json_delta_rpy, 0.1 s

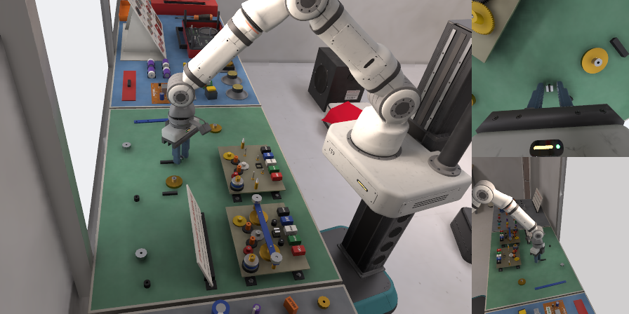R 615 -167 19, -1 0 -100, 81 58 -1, 27. Base. Camera 852 659 730, -35 -69 -63, -92 37 10

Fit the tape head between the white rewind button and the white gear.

{"arm": {"grip": 0.00}}
